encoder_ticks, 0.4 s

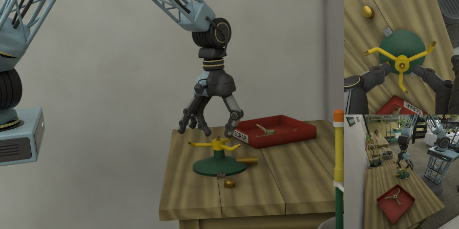R joints 44 40 51 110 -40 50 -104, 675 -56 115, 1 0 -100, -68 74 0, 46, tips 0 -35 175, 30 106 170, 0 34 178, -30 107 170. Torso joints 474. Camera 309 -1335 466, 18 96 -22, 98 -20 -8
2546,2501,2631,3297,1588,2618,862,46,0,-35,175,30,106,170,0,34,178,-30,107,170,474

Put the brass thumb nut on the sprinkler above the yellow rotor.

2663,2508,2709,3282,1577,2676,601,48,0,-37,175,30,124,157,0,35,178,-30,124,157,474
